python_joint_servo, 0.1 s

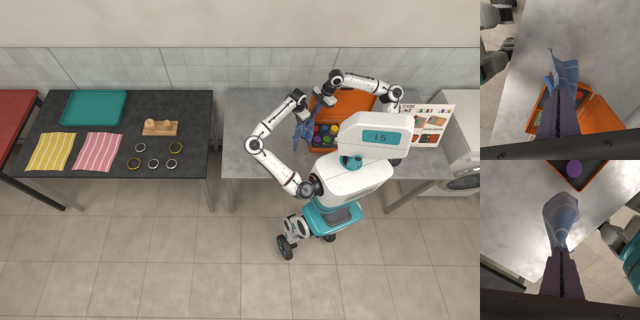R joints 123 23 -93 85 129 -89 -36, 428 -22 373, -5 27 -96, -98 -19 0, 2. L joints 116 33 -81 98 119 -93 -8, 412 62 373, 5 -27 -96, 98 18 0, 2. Torso joints 387. Base. Camera -288 673 1530, 45 -17 -87, -36 -93 -1
right.servo_j([2.138, 0.408, -1.621, 1.481, 2.245, -1.559, -0.626])
right.gripper.move(0.002)
left.servo_j([2.030, 0.574, -1.410, 1.704, 2.073, -1.626, -0.141])
left.gripper.move(0.002)
torso.move(0.387)
base.move(0.000, 0.000, 0.000)

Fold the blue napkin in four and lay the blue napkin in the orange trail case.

right.servo_j([2.142, 0.405, -1.620, 1.476, 2.246, -1.563, -0.618])
right.gripper.move(0.000)
left.servo_j([2.030, 0.570, -1.406, 1.696, 2.076, -1.633, -0.153])
left.gripper.move(0.004)
